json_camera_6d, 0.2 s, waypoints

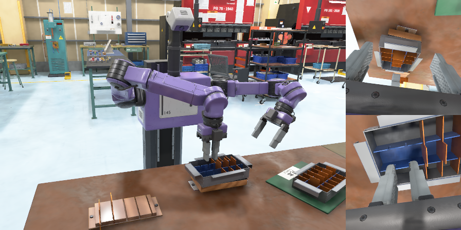R 134 147 951, -1 95 32, 93 -10 35, 24. L 355 95 1032, -52 85 7, 37 29 -88, 94. Base. Camera 560, 2 -95 -32
{"right": {"position": [0.134, 0.147, 0.951], "rotation": [-0.363, -0.303, 0.881, 0.932, -0.104, 0.348], "gripper": 0.024}, "left": {"position": [0.355, 0.095, 1.032], "rotation": [0.773, 0.431, 0.465, 0.368, 0.292, -0.883], "gripper": 0.094}, "base": [0.000, 0.000, 0.000]}

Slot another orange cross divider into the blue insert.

{"right": {"position": [0.079, 0.158, 0.922], "rotation": [-0.347, -0.305, 0.887, 0.938, -0.098, 0.333], "gripper": 0.024}, "left": {"position": [0.355, 0.095, 1.032], "rotation": [0.773, 0.431, 0.465, 0.368, 0.292, -0.883], "gripper": 0.094}, "base": [0.000, 0.000, 0.000]}
